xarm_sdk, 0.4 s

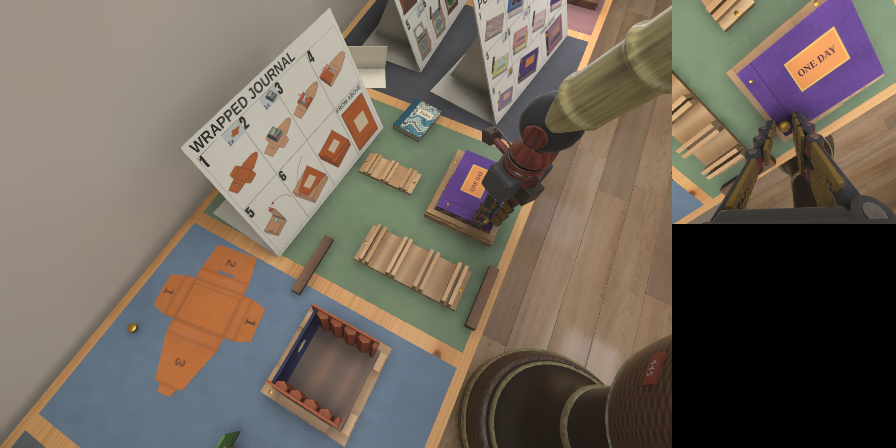R 542 -108 62, 0 0 -100, -44 -90 0, 26. Base. Camera 551 351 747, 29 -34 -89, -79 -61 -3
arm.set_servo_cartesian([541.6, -108.4, 61.5, 179.8, 0.1, -26.2])
arm.set_gripper_position(166)
base.move(0.0, 0.0, 0.0)

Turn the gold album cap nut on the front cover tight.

arm.set_servo_cartesian([541.3, -108.5, 60.7, 179.7, 0.1, -25.6])
arm.set_gripper_position(76)
base.move(0.0, -0.1, 0.0)
